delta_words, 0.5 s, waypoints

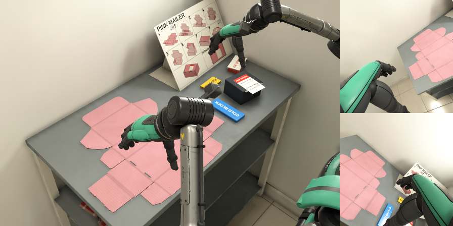R 183 622 953, 0 100 0, -77 0 64, 96, tips 15 -12 123, 21 106 124, 4 106 125, -13 107 122, -28 104 102. L -35 598 529, 0 100 1, 77 0 -64, 96, tips 15 12 123, 21 -106 124, 4 -106 125, -13 -107 122, -28 -104 102. Base. Camera 983, 0 67 74, 100 0 0

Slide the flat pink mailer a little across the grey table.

R right 0 L right 0 B582587471
